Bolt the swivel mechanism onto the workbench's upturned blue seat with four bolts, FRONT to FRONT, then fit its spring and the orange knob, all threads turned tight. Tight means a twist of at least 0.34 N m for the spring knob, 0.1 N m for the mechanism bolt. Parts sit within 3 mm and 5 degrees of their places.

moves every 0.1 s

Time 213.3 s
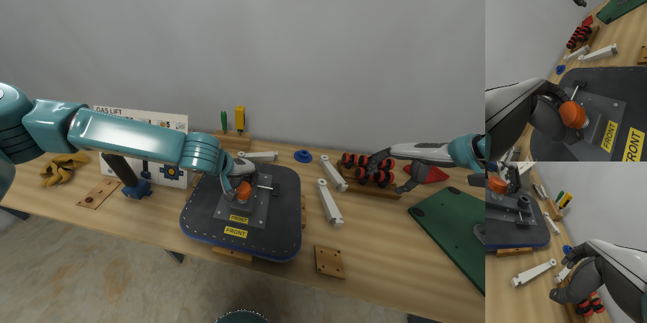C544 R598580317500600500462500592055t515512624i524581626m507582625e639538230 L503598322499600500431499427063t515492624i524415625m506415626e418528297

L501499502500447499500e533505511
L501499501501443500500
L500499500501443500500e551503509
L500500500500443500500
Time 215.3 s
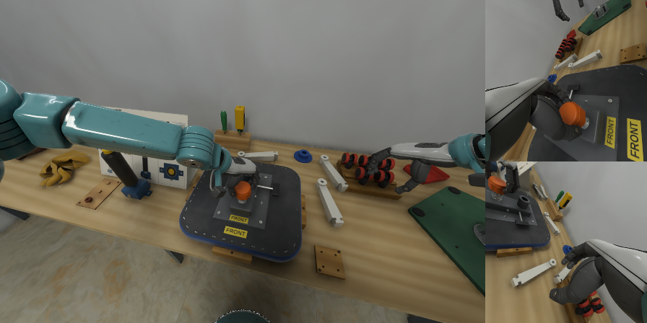C544 R598580317500600500462500592055t515512624i524581626m507582625e639538230 L504598322499600500418499443048t516485624i524422625m506422625e416525296

L500500501500532500500
L500500501500531500500
L501500501500532500500e496534503
L501500501500535500500e500547504
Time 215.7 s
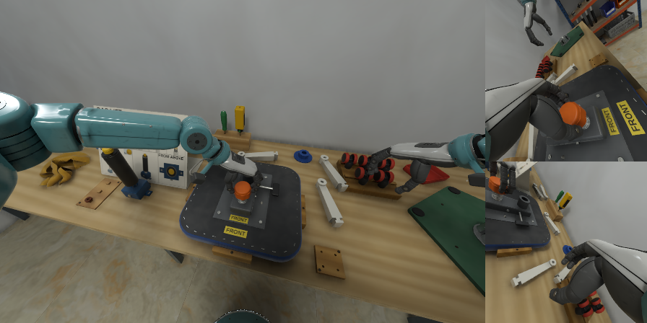C544 R598580317500600500462500592055t515512624i524581626m507582625e639538230 L504598322499600500400500491048t517486625i524423625m506423625e415531296

L500500500500542500500t497489498m500504499e513551506
L500500500500547500500
L500500499500533500500
L500499499500514500500
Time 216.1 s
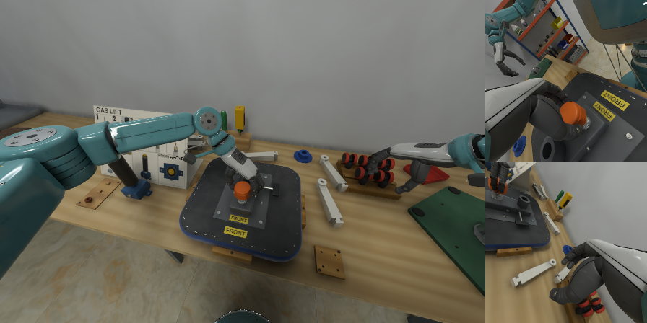C544 R598580317500600500462500592055t515512624i524581626m507582625e639538230 L503598322500600500409500540048t519486624i524423626m506423625e422546298

Lt493489498
hold
hold
L501499500500503500500t493482497i500508499m501507499
L501500500500507500500t494473495i499512498m501511498
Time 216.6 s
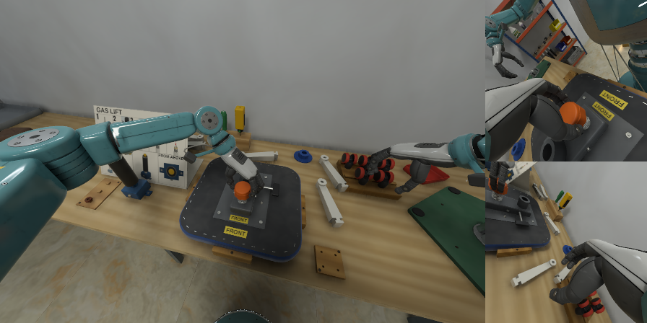C544 R598580317500600500462500592055t515512624i524581626m507582625e639538230 L504598322500600500409500542047t519485624i524423626m505423625e423546299

L500500500500516500500t493473494m501511497
L500500500500526501500t493472494i499513498m501512497
L501500500500531501500m501513497
L501500500500529500500t492473494
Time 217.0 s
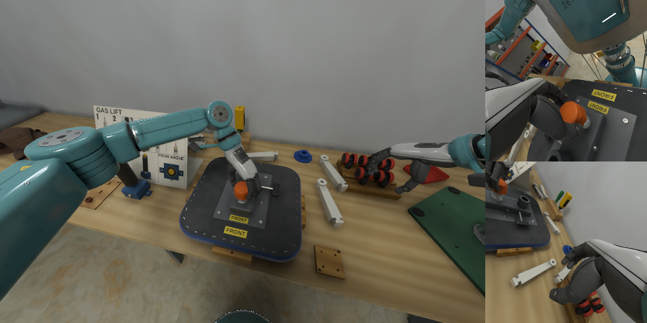C544 R598580317500600500462500592055t515512624i524581626m507582625e639538230 L504598322500600500429500570046t520484624i524423626m506424625e431547300

L500500499500519500500t491472493i499514497
hold
Lt488472493
hold
Lt487472493m501511497
L500500499500503500500
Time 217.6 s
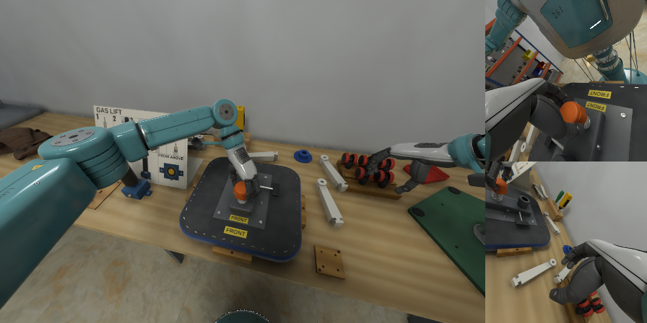C544 R598580317500600500462500592055t515512624i524581626m507582625e639538230 L504598322500600500436500577046t521485624i523423625m505424625e435548301

Lt495480497i500510499m501509498
L500500499500502500500t496493499i500504499m501503499
L500500499500500500500t500501500i500499500m500499500
L499500500500498500500t499501500i500499500m500498500
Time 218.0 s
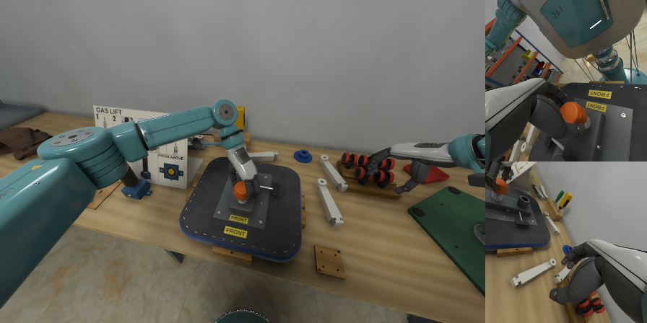C544 R598580317500600500462500592055t515512624i524581626m507582625e639538230 L504598322500600500435500576049t522487625i523422625m505423625e435548301

L500499500500495500500t499501500i500498500m500498500
L500498500500494500500t499502500i500497500m500498500
L500495500500494500500t498505500i500494500m500494500e494494500
L500486500500496500500t496507500i500493500m501492500
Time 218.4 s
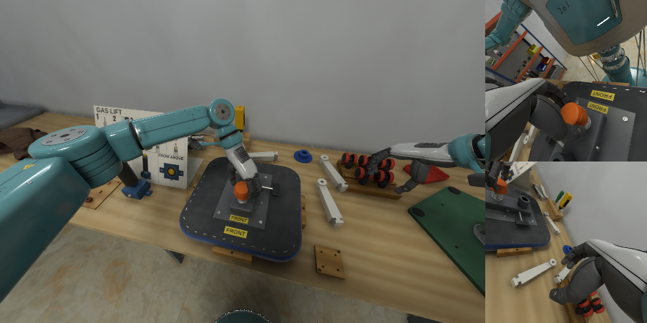C544 R598580317500600500462500592055t515512624i524581626m507582625e639538230 L504597322500600500430500571055t521489625i523419625m505420625e433547301

L498477499t495505500
L492472496500501500500t496502500
L483471493500502500500t497501500i501498500m500497500
L471474488500503500500t499507500i501492500m500492500
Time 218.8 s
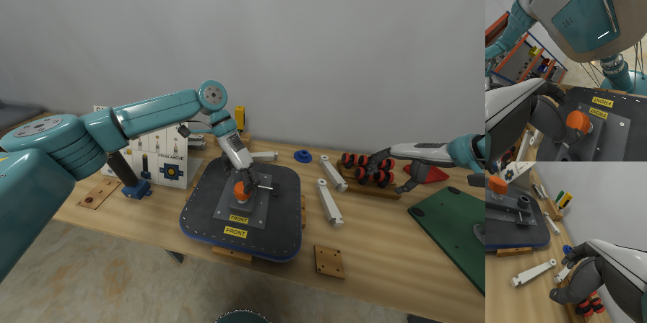C544 R598580317500600500462500592055t515512624i524581626m507582625e639538230 L499585320500600501430499572066t516494625i524413625m506413625e428542300

L464479484499504500500t499512500i500487500m500487500e465489491
L466484484499504500500t500516499i500487500m500484500
L471488487499503500500t500512498i500491500m500487500
L470488486500503500500i500493499
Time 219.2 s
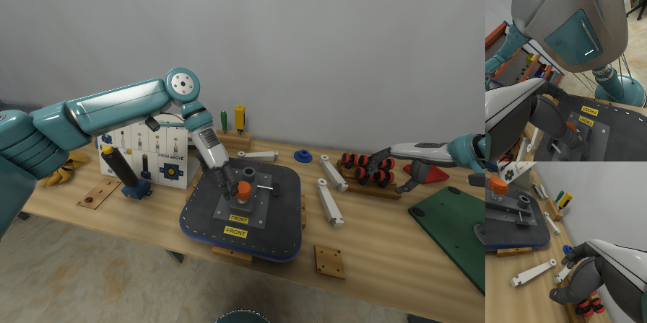C544 R598580317500600500462500592055t515512624i524581626m507582625e639538230 L485579314500600500434500575096t516511624i524397625m506395626e415538296

L465486484500504501500
L465486484499504501500e472493485
L470488487499503500500e476493486
L482494492
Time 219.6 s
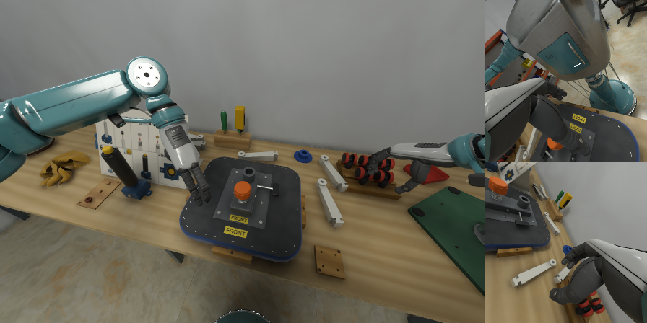C544 R598580317500600500462500592055t515512624i524581626m507582625e639538230 L472573308500600500437500578096t516512623i524395625m506394626e403536290

hold
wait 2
L500500500
hold
hold
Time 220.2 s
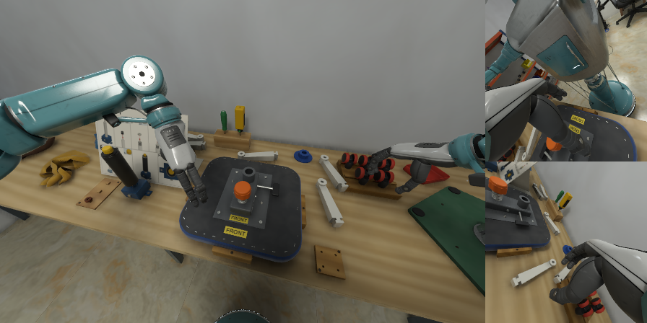C544 R598580317500600500462500592055t515512624i524581626m507582625e639538230 L471573307500600500438500578096t515512623i524395625m506394626e402536290

L499500501
hold
L500500500
hold
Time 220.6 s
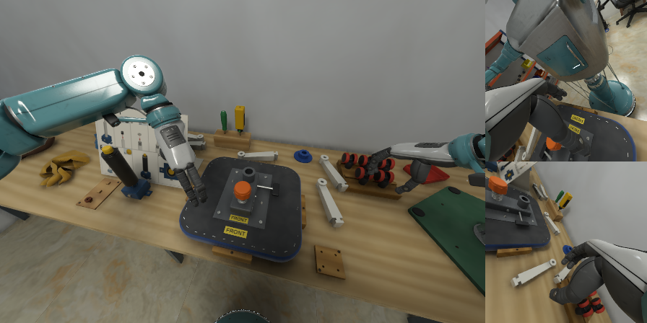C544 R598580317500600500462500592055t515512624i524581626m507582625e639538230 L471573307500600500438500578096t515512623i524395625m506394626e402536289

hold
hold
hold
hold
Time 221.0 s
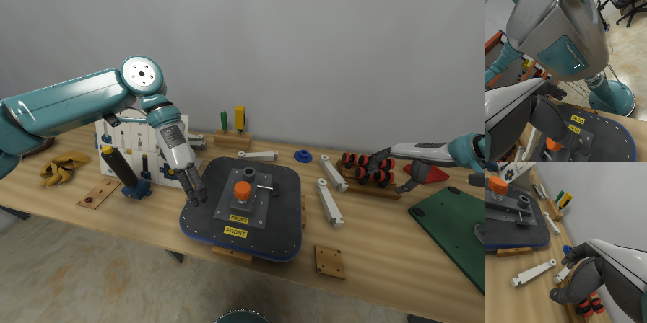C544 R598580317500600500462500592055t515512624i524581626m507582625e639538230 L471573307500600500438500578096t515512623i524395625m506394626e402536289

hold
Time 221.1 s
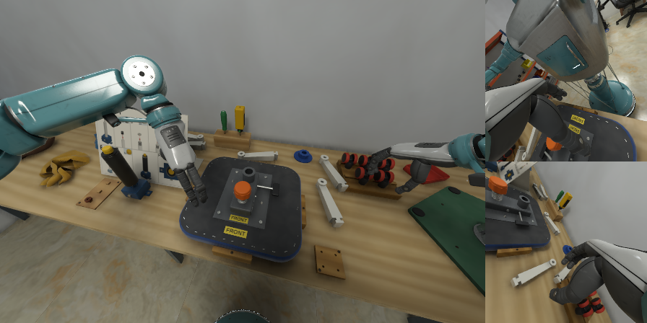C544 R598580317500600500462500592055t515512624i524581626m507582625e639538230 L471573307500600500438500578096t515512623i524395625m506394626e402536289

hold
hold
hold
hold
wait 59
done
